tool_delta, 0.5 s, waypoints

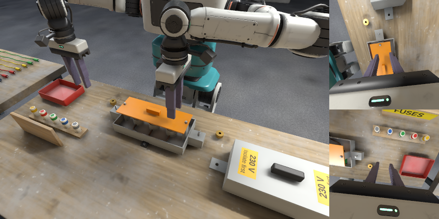R -321 391 577, 0 100 0, -91 0 40, 37. L 22 381 409, 1 100 -1, -41 0 -91, 40. Base. Camera 521, -1 68 73, 100 2 0

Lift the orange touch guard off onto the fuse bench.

R500500500500500500500 L419487499500499500500 B500500500
